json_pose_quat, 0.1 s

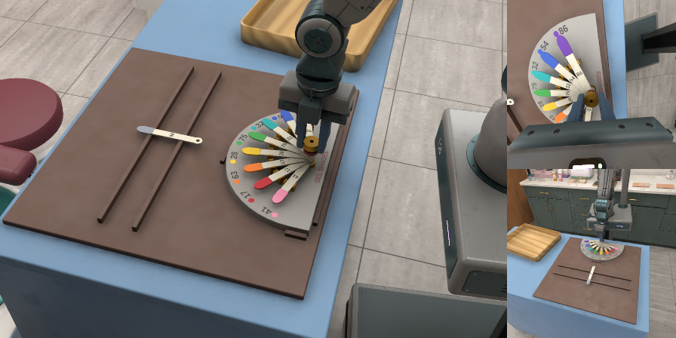R 400 15 960, -1 0 -100, -98 22 1, 25. Camera 401 770 1657, 9 -69 -71, -99 -14 2
{"arm": {"position": [0.400, 0.015, 0.960], "rotation": [0.003, 0.626, -0.779, -0.002], "gripper": 0.025}}

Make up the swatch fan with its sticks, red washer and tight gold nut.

{"arm": {"position": [0.401, 0.014, 0.960], "gripper": 0.045}}
